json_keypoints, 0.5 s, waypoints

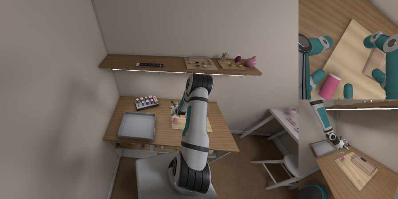R 624 -228 940, 60 -18 -78, -51 -83 -20, 87, tips 0 -51 147, 49 -16 147, 30 42 147, -30 41 147, -49 -16 147. Base. Camera 21 170 1822, 67 -13 -73, -19 -98 0
{"arm": {"points": [552.2, -206.2, 1033.7, 651.0, -183.1, 950.3, 596.3, -272.1, 929.0], "thumb": [0.0, -51.3, 147.0], "index": [48.9, -16.0, 147.0], "middle": [30.3, 41.6, 146.7], "ring": [-30.0, 41.4, 146.7], "little": [-48.9, -15.5, 146.6]}, "base": [0.0, 0.0, 0.000]}

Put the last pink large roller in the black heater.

{"arm": {"points": [537.2, -225.5, 999.7, 635.3, -202.7, 915.3, 579.5, -291.8, 894.4], "thumb": [0.0, -51.5, 147.0], "index": [49.3, -16.1, 147.0], "middle": [30.6, 41.9, 146.7], "ring": [-30.2, 41.7, 146.7], "little": [-49.4, -15.4, 147.2]}}
